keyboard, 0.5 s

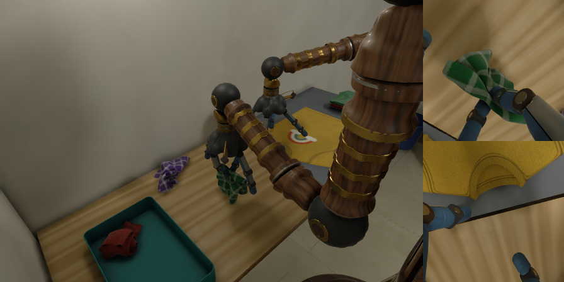R 195 654 991, -1 100 1, -37 0 -93, 90, tips 0 -55 179, 146 0 158, 0 55 179, -145 0 158. L 10 624 717, -1 100 3, -78 1 -62, 0, tips 0 6 180, 116 0 177, 1 -13 180, -115 0 177. Base. Camera 778, -4 57 82, 100 8 0

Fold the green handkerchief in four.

-
